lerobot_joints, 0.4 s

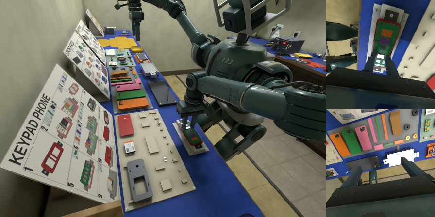R joints 152 49 -131 83 -55 105 -156, 433 -348 280, 0 0 -100, 0 -100 0, 110. L joints 118 50 -113 135 -78 76 -9, 311 167 37, 0 0 -100, 100 1 0, 29. Torso joints 247. Base. Camera 580 596 480, -27 -76 -59, -95 30 5
{"right_j1.pos": 151.6, "right_j2.pos": 48.7, "right_j3.pos": -131.4, "right_j4.pos": 82.9, "right_j5.pos": -55.0, "right_j6.pos": 104.6, "right_j7.pos": -155.6, "right_grip.pos": 100, "left_j1.pos": 117.8, "left_j2.pos": 49.7, "left_j3.pos": -113.5, "left_j4.pos": 135.2, "left_j5.pos": -78.4, "left_j6.pos": 76.3, "left_j7.pos": -8.7, "left_grip.pos": 26, "t1.pos": 246.5, "forward.pos": 0.0, "left.pos": 0.0, "turn_left.pos": 0.0}

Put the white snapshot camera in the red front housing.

{"right_j1.pos": 151.6, "right_j2.pos": 48.7, "right_j3.pos": -131.4, "right_j4.pos": 82.9, "right_j5.pos": -55.0, "right_j6.pos": 104.6, "right_j7.pos": -155.6, "right_grip.pos": 100, "left_j1.pos": 117.7, "left_j2.pos": 46.0, "left_j3.pos": -111.3, "left_j4.pos": 130.1, "left_j5.pos": -75.7, "left_j6.pos": 77.2, "left_j7.pos": -10.2, "left_grip.pos": 15, "t1.pos": 246.5, "forward.pos": 0.0, "left.pos": 0.0, "turn_left.pos": 0.0}
